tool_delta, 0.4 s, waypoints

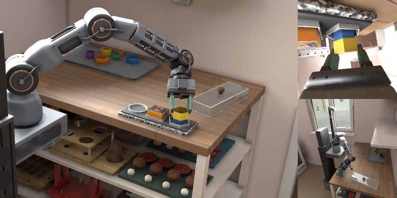R 165 750 1551, 2 66 -75, 100 0 3, 51. Base. Camera 827, 3 42 91, 100 -7 0

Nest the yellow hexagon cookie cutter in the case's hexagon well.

R518500515500500500495 B500500500
